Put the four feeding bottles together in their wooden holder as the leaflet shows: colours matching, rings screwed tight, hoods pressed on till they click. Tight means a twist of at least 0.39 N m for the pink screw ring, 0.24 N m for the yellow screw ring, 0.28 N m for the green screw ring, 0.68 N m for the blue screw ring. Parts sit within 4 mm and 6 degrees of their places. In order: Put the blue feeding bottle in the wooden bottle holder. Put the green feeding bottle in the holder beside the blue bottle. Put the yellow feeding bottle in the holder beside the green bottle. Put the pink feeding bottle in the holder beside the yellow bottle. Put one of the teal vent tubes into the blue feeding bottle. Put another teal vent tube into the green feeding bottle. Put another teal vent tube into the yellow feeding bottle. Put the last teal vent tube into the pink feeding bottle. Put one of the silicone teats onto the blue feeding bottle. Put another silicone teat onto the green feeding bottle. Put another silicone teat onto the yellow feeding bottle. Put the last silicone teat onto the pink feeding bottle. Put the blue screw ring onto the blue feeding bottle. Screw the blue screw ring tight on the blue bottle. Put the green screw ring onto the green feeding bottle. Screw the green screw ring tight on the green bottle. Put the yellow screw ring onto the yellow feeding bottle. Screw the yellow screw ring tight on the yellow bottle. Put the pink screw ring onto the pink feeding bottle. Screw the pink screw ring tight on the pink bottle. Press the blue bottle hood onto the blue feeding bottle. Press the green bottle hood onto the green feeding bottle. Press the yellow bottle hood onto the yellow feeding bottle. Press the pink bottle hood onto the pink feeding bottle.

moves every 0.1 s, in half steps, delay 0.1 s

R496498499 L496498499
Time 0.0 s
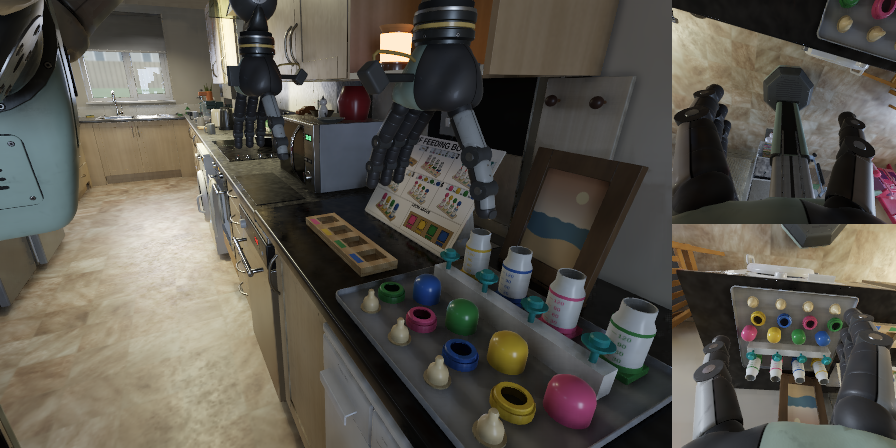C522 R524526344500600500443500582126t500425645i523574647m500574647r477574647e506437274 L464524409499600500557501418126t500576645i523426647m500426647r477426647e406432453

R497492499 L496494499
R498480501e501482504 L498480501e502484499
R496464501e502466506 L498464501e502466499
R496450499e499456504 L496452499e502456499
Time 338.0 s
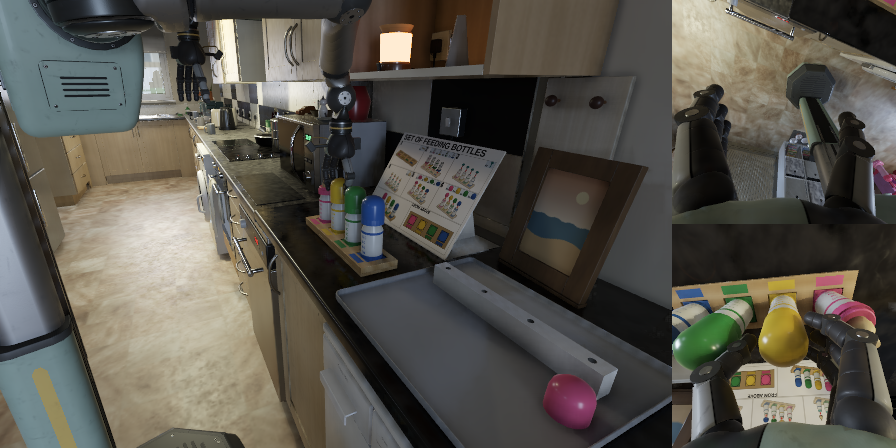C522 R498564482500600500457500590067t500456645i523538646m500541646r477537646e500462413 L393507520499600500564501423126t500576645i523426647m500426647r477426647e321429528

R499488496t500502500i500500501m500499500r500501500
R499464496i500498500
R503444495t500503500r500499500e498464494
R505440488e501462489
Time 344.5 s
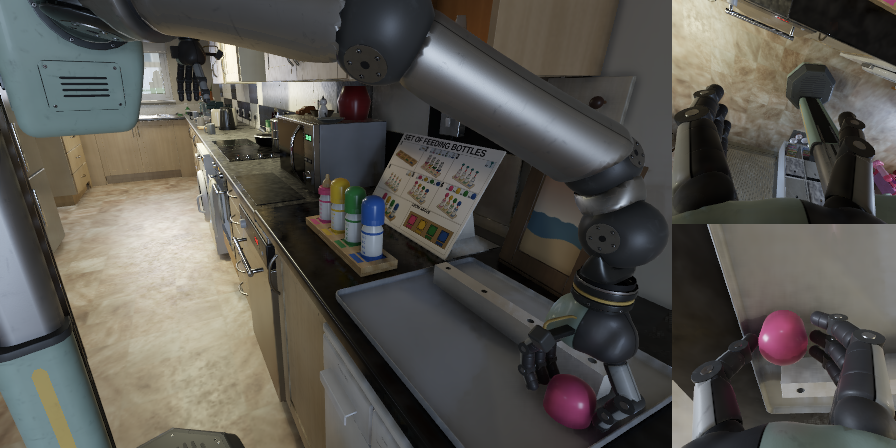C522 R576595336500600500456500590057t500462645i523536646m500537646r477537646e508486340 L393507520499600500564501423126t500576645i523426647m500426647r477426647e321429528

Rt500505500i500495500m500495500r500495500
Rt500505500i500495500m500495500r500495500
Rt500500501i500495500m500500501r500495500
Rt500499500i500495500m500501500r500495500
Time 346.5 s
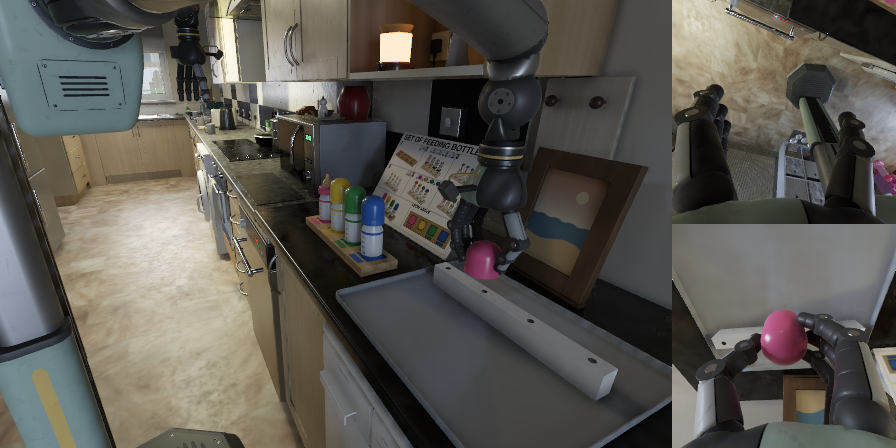C522 R554559379501600500457501590046t500468644i523523646m500531646r477521646e504467328 L393507520499600500564501423126t500576645i523426647m500426647r477426647e321429528

R450472592e517476541
R450472592e518472549
R448474594e518468557
R448476592501500502500e516466564
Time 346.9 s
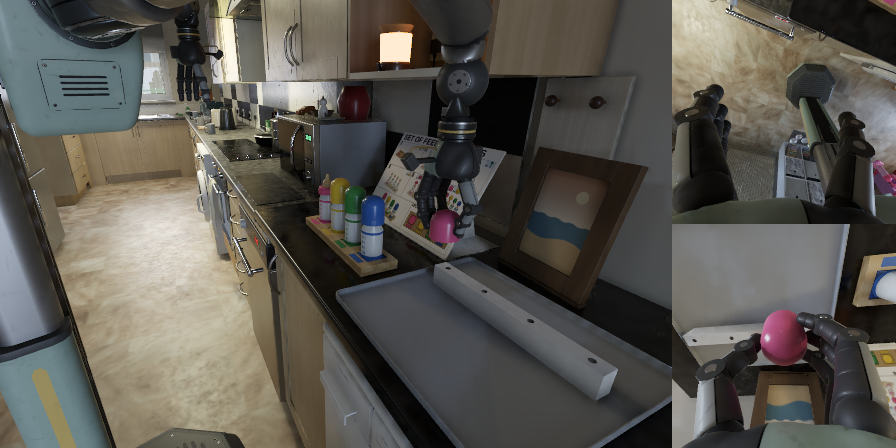C522 R543554399501600499457501590045t500468644i523523646m500531646r477521646e508461338 L393507520499600500564501423126t500576645i523426647m500426647r477426647e321429528

R450476592
R450478592
R450482592e511474572
R450484592e507468580
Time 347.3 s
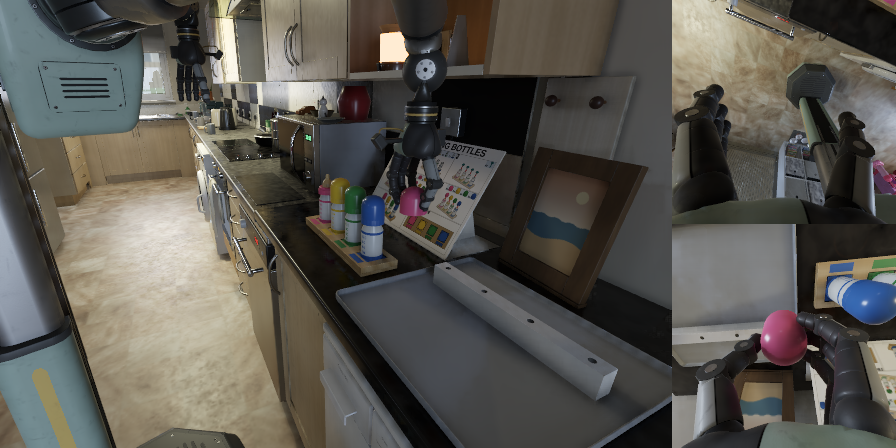C522 R533550419501600499457501590045t500468644i523523646m500531646r477521646e511455353 L393507520499600500564501423126t500576645i523426647m500426647r477426647e321429528

R448482592e503478583
R448484592e501490582
R448484592503500501500e497492583
R449488590e490484587
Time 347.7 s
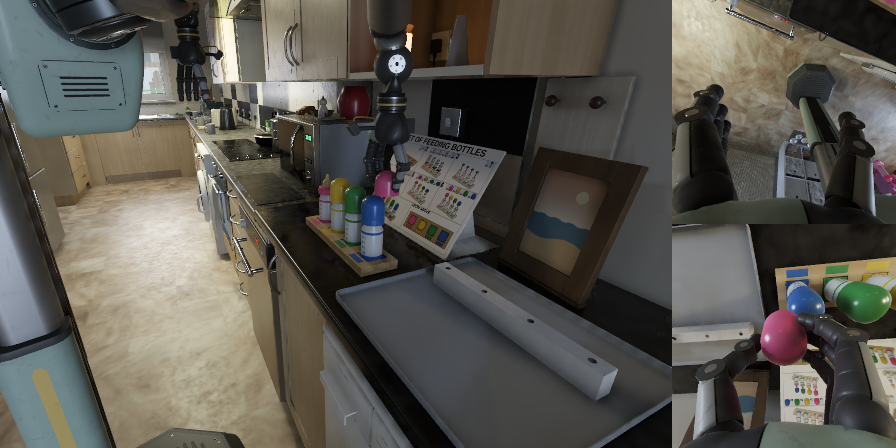C522 R522546440500600500457500590045t500468644i523523646m500531646r477521646e511452370 L393507520499600500564501423126t500576645i523426647m500426647r477426647e321429528

R448490592e482478596
R448488592e478484595
R450488592e475494592
R450492592
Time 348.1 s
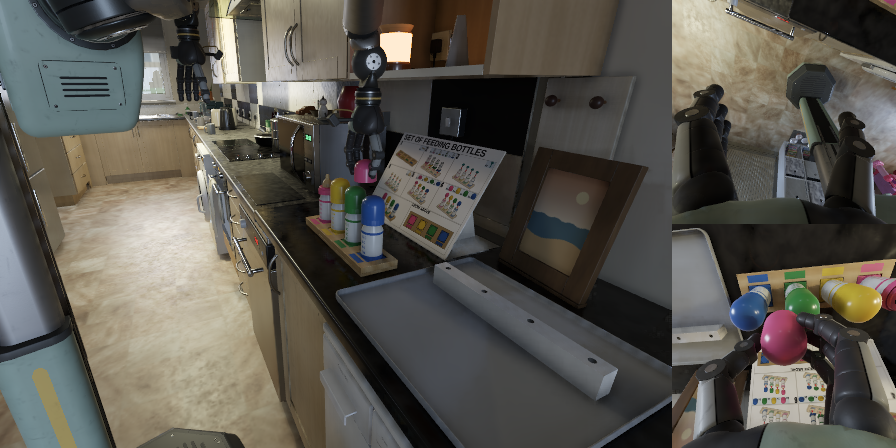C522 R511544460500600500457500590045t500468644i523523646m500531646r477521646e507448390 L393507520499600500564501423126t500576645i523426647m500426647r477426647e321429528

R448496592
R447498590
R449498590
R449502590
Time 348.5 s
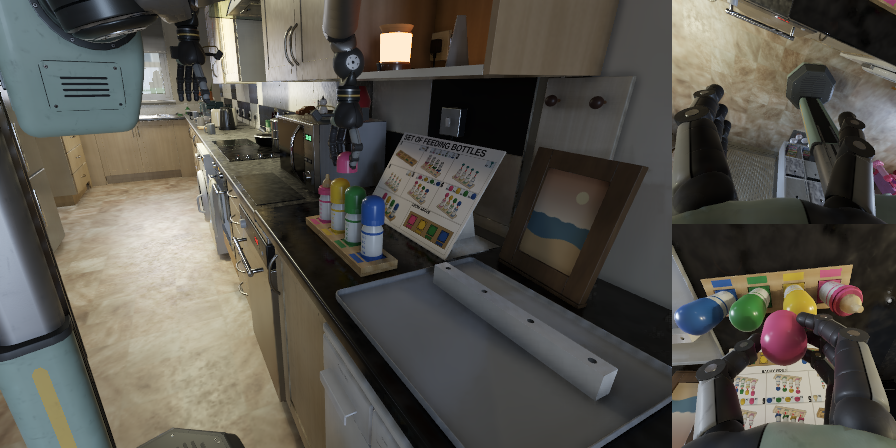C522 R500544481500600500457500590045t500468644i523523646m500531646r477521646e499450410 L393507520499600500564501423126t500576645i523426647m500426647r477426647e321429528

R451504589
R455510577e438518581
R463516562e442518567
R475518541
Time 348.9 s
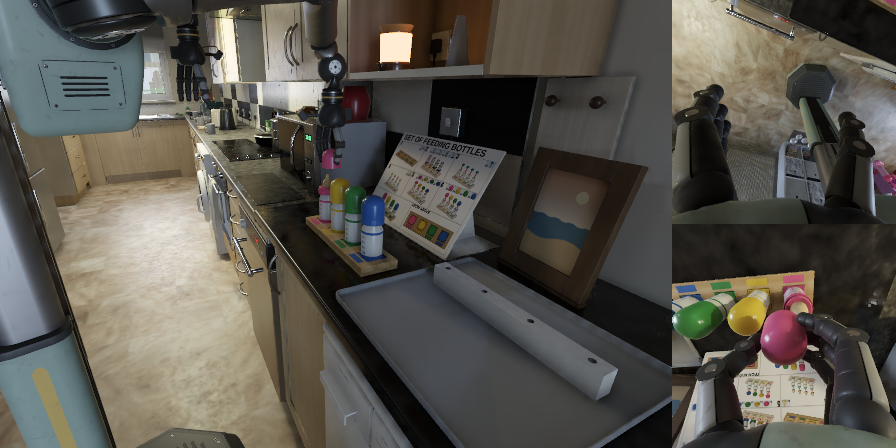C522 R491547499500600499457501590045t500468644i523523646m500531646r477521646e486454428 L393507520499600500564501423126t500576645i523426647m500426647r477426647e321429528

R486518521
R496510506
hold
hold
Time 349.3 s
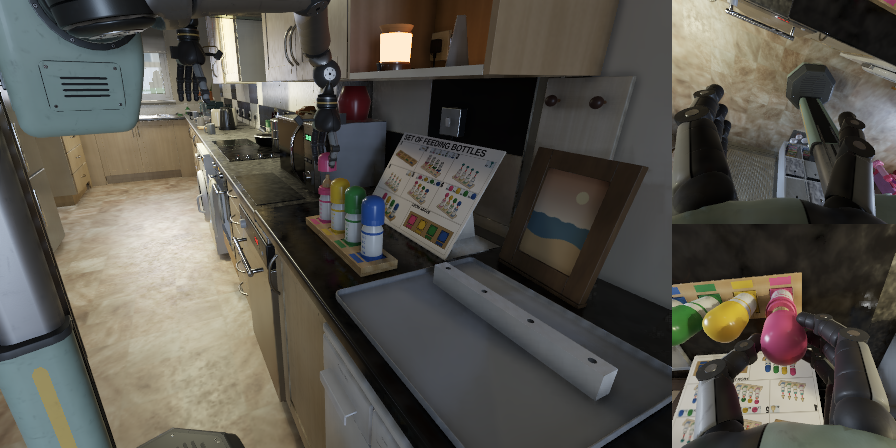C522 R489550503500600500457500590045t500468644i523523646m500531646r477521646e483456431 L393507520499600500564501423126t500576645i523426647m500426647r477426647e321429528

hold
hold
hold
hold
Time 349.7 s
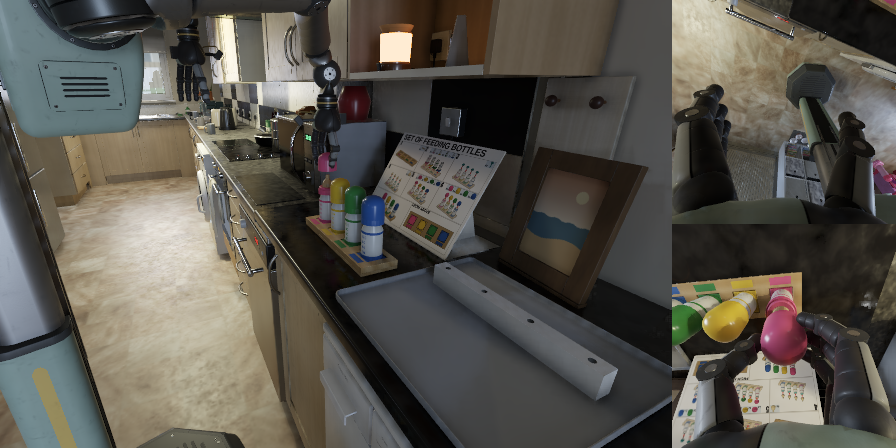C522 R489550503500600500457500590045t500468644i523523646m500531646r477521646e483456431 L393507520500600500564500423126t500576645i523426647m500426647r477426647e321429528

R502500493
R504500492
R502500493
hold
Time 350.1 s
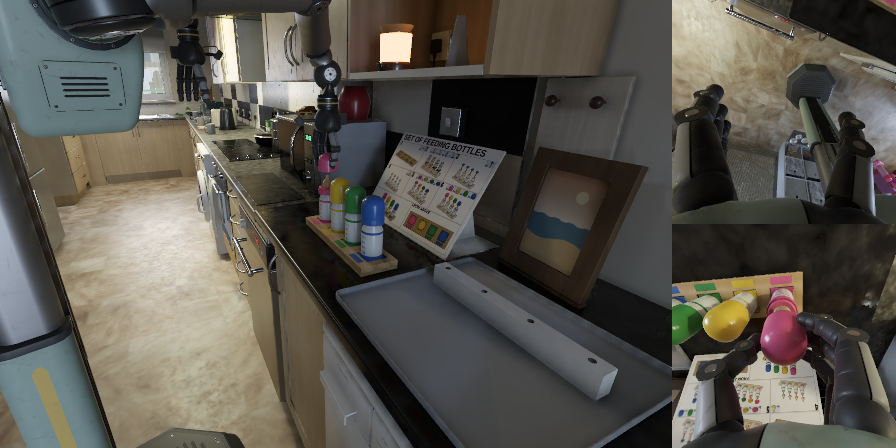C522 R489550502500600500457500590045t500468644i523523646m500531646r477521646e484456431 L393507520499600500564501423126t500576645i523426647m500426647r477426647e321429528

hold
R498522494503500501500
R497546490
R497550490503500501500
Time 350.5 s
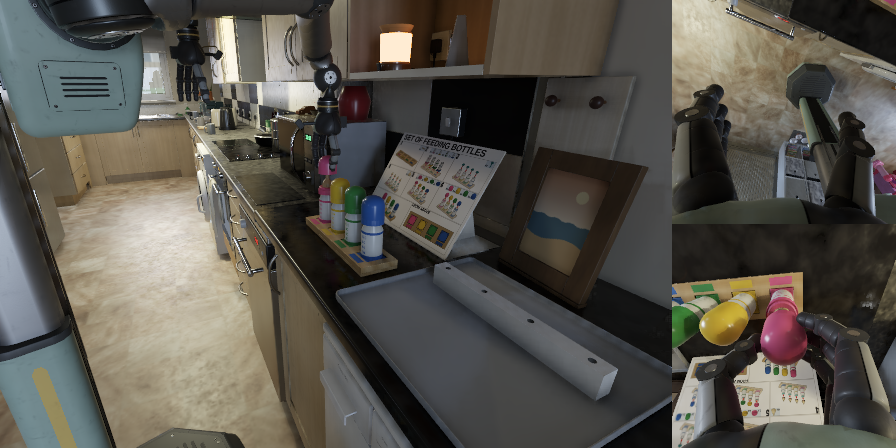C522 R489555502499600501457499590046t500468644i523523646m500531646r477522646e485459430 L393507520500600500564500423126t500576645i523426647m500426647r477426647e321429528

R500538494
R499522496
hold
hold
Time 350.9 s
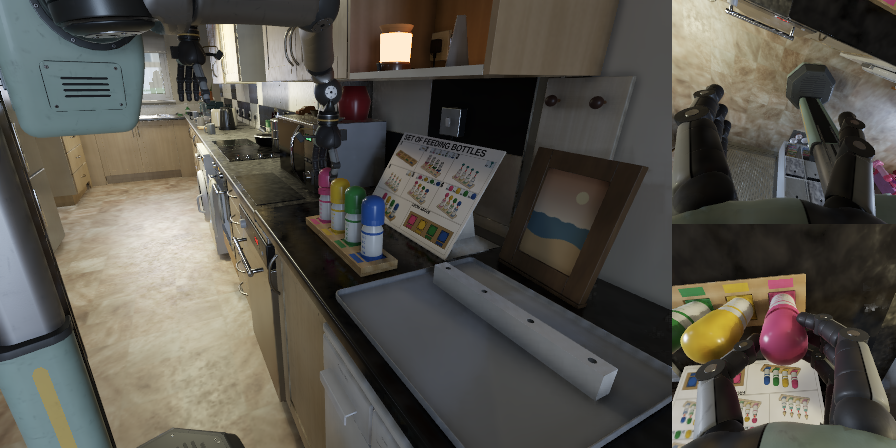C522 R489561502499600502457498590047t500467644i523523646m500532646r477522646e486463430 L393507520499600500564501423126t500576645i523426647m500426647r477426647e321429528

Rt500526493i500485496m500485496
hold
hold
hold
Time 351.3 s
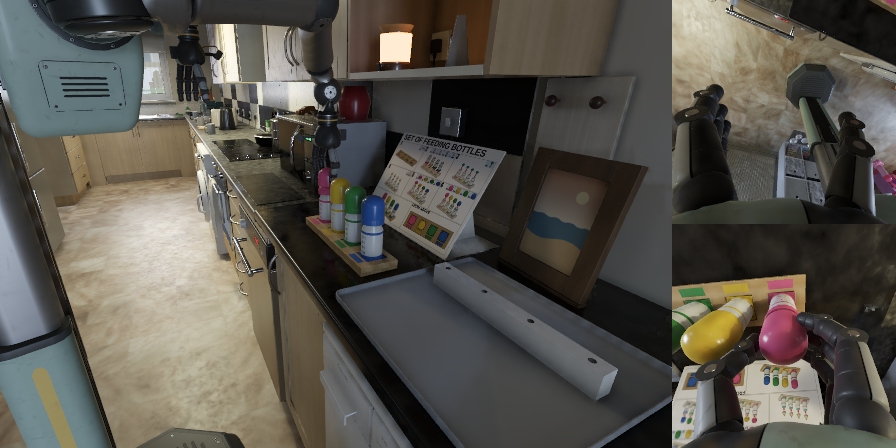C522 R489560502499600502457498590048t500466645i523523647m500532646r477522646e486463430 L393507520499600500564501423126t500576645i523426647m500426647r477426647e321429528

R501498496501500502500
R501500496
R501504496
R499508496498500501500
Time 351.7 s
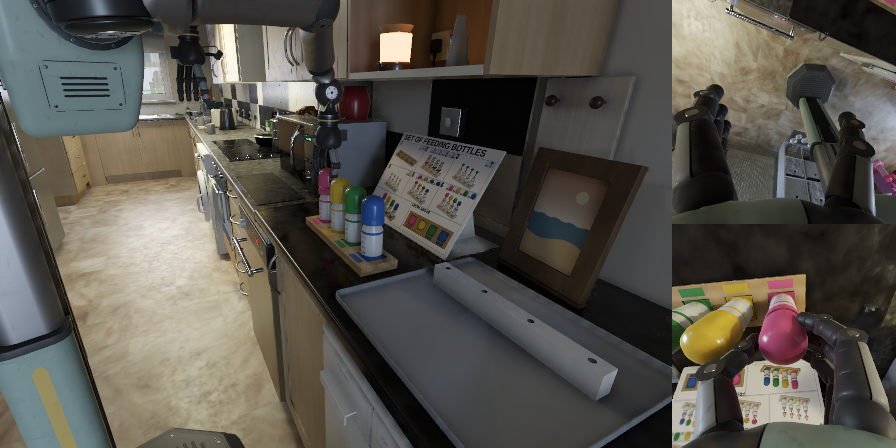C522 R489561502498600502457498590048t500466645i523523647m500532646r477522646e486463430 L393507520499600500564501423126t500576645i523426647m500426647r477426647e321429528

R499510496
R499510496
R501508496
R500510494
